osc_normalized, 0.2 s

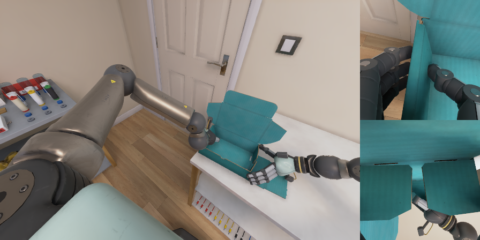R 555 -95 844, 1 82 -57, -100 2 0, 126, tips 0 -95 132, 23 93 134, 0 94 134, -23 94 134. L 608 127 838, 75 -3 -66, -2 -100 2, 16, tips 0 17 143, 23 -16 147, 0 -17 147, -23 -18 147. Base. Head 29 43. Camera 126 40 1392, 63 36 -69, 49 -87 0

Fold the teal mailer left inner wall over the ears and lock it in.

[0.000, 0.000, 0.000, 0.000, 0.000, 0.000, -1.00, 0.000, 0.000, 0.000, 0.000, 0.000, 0.000, 0.000, 0.000, 0.000, 0.000, 0.000, 0.000, 0.006, 0.001, -0.025, 0.000, 0.000, 0.000, 0.98, 0.000, 0.000, 0.000, 0.000, 0.000, 0.000, 0.000, 0.000, 0.000, 0.000, 0.000, 0.000, 0.000, 0.000, 0.000, 0.000, 0.000]
